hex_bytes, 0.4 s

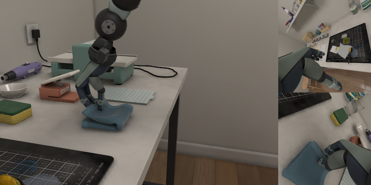R -100 240 596, 31 95 -7, -91 32 26, 4, tips 13 33 103, 17 50 105, 3 50 105, -11 46 102. L 26 -95 336, 0 100 0, 87 0 49, 81, tips 13 10 103, 18 -89 104, 3 -89 105, -11 -90 102. Camera 275, 0 32 95, 100 -1 0

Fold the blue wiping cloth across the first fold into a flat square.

80C86477E730802801BCD7FB79A80E80384B80880084980780084D7FF800800800800800800000800800800800800800800800800800800800
